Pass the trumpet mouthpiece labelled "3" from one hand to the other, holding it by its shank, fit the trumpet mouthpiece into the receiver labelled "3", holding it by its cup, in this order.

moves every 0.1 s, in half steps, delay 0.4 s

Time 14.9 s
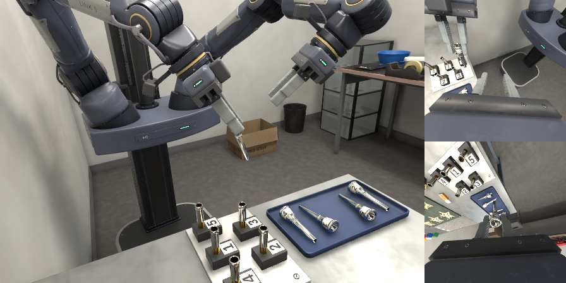C524 R508550365552586497502502600026e411475405 L529545393429570507510500600036e538494460

R502526479501500516500
R499522490
R497514497
hold
hold
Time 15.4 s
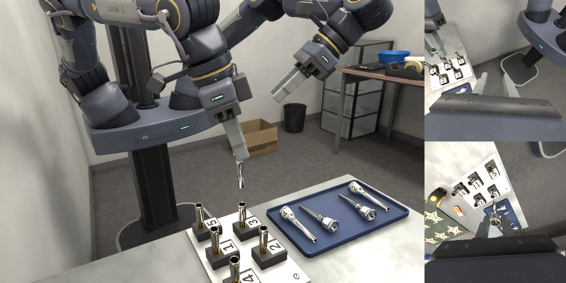C524 R508556350527596499502500600026e430489400 L530544394429570507510500599036e539493461

hold
R501504502
R501512504
R501518504
R499516503
R499512503
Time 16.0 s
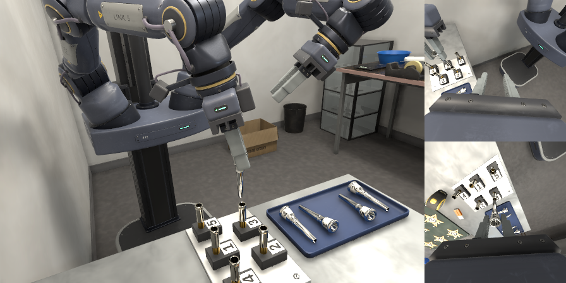C524 R508559349526597500502500600026e432492399 L530544394429570507510500599036e539493461

R499510503
R498508501
R498506501
hold
R497500503
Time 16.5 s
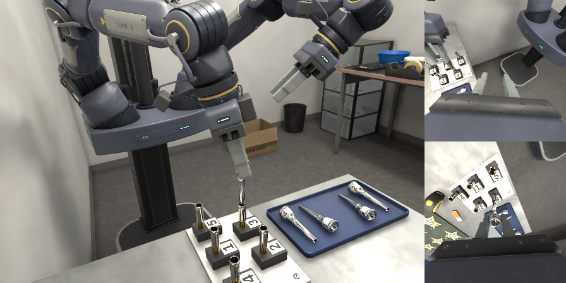C524 R509563349526597500502500600026e433493399 L530544394429570508510500599036e539493461

hold
hold
R498502501
R498508501
R499514503
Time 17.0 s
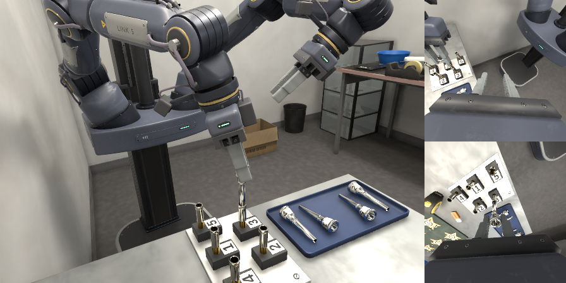C524 R509564349526597500502500600026e433494398 L530544394429570507510500599036e539493461

R499518503
R499522503
R497518503
R496520501
R498518501
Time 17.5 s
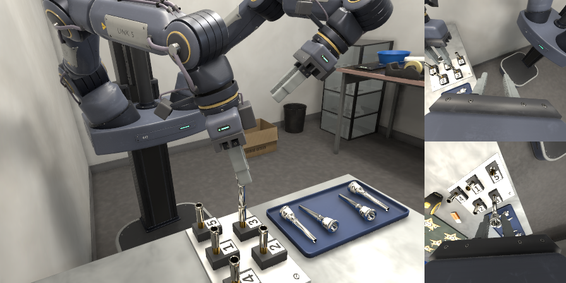C524 R509566349526597499503500600026e433494398 L529544394429570507510500599036e539493461

R499510503
R499510503
hold
R499510503501500502500
hold
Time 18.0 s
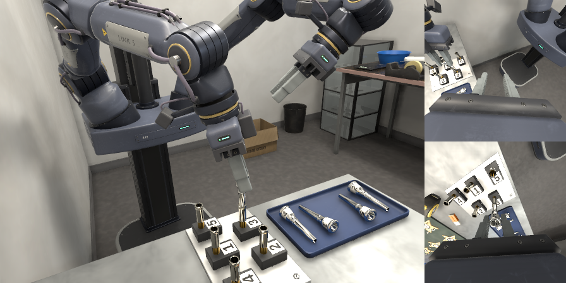C524 R509569349526596500503500600026e433495397 L529544394429570507510500599036e539493461

hold
R499506503
R499500503
R499498503
R499496503
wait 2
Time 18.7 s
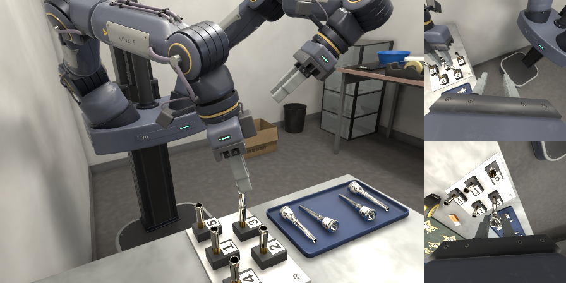C524 R509569349526597500503500600026e433495397 L530544394429570507510500599036e539494461

R499498503500500500524
R499500503
R499502503
R497500503
R494488502
R492468500
R487444504
R481428508
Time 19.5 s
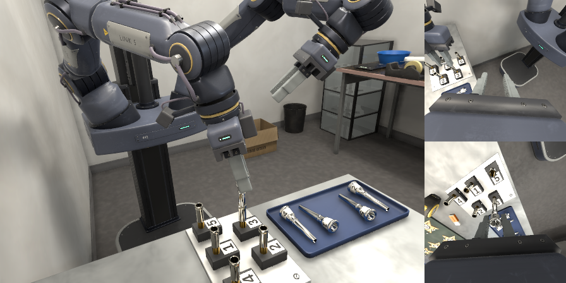C524 R509570349525597500503500600034e433495398 L529544394429570507510500599036e539493461

R478420511
R476422511
R478438511
R482456510
R490476507
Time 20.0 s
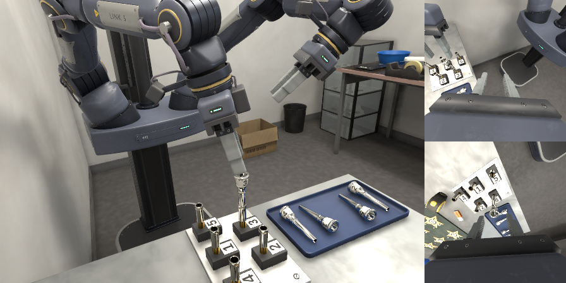C524 R506557350526597500503500600050e431490399 L530544394429570508510500599036e539493461

hold
hold
hold
hold
hold
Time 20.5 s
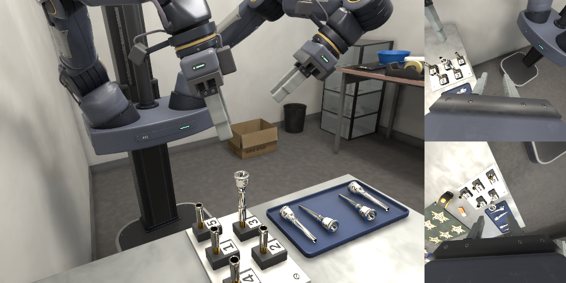C524 R502545352525597500503500600050e426483403 L529544394429570508510500599036e539493461

hold
hold
hold
hold
hold
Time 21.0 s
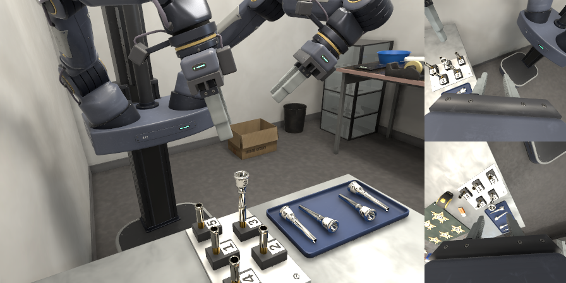C524 R502545352525597500503500600050e426483403 L530544394429570507510500599036e539493461

hold
hold
hold
hold
hold
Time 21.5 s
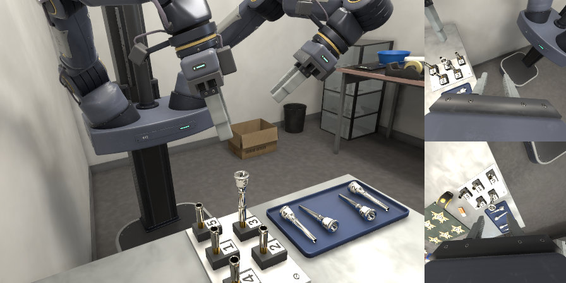C524 R502545352525597500503500600050e426483403 L530544394429570507510500599036e539493461

done
